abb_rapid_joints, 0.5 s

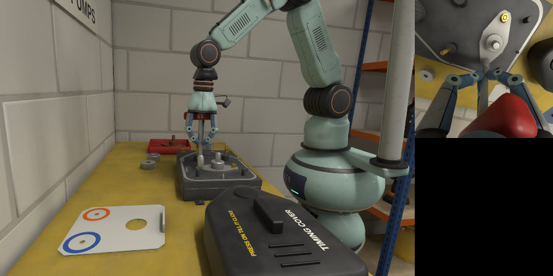R joints -8 17 110 -2 46 -73, 437 57 1006, 0 -1 -100, 15 99 -1, 5, tips 0 -9 145, 10 7 145, -11 2 144. Torso joints 296. Base. Camera 547 748 1161, -18 -96 -21, -98 17 5
MoveAbsJ [-7.7,17.3,110.5,-1.9,45.8,-72.6], vmax, fine, tool0;
g_MoveTo 5.3;
Set_thumb [0.0,-8.8,145.2];
Set_index [9.7,7.1,144.6];
Set_middle [-11.0,1.8,144.4];
Set_torso [295.6];
Set_base [0.0,0.0,0.0];

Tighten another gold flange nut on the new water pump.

MoveAbsJ [-8.0,17.1,111.0,-1.5,45.4,-6.8], vmax, fine, tool0;
g_MoveTo 6.2;
Set_thumb [2.0,-2.3,140.9];
Set_index [-17.3,-3.9,124.6];
Set_middle [13.5,3.2,131.4];
Set_base [0.0,0.1,0.0];
